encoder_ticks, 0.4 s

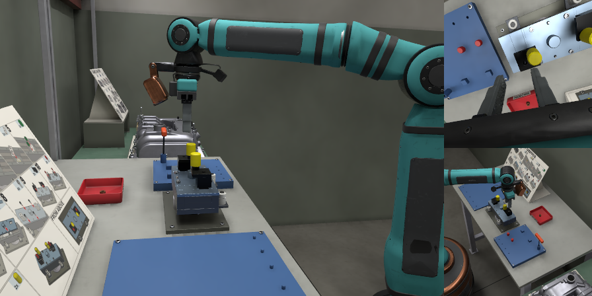R joints 15 -3 90 0 93 -23, 605 -143 1082, 0 0 -100, -14 99 0, 39. Camera 450 753 1241, 7 -97 -23, -100 -8 3
2217,2014,3074,2049,3100,1786,39

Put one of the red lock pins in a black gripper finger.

2288,2013,3114,2046,3061,1931,30
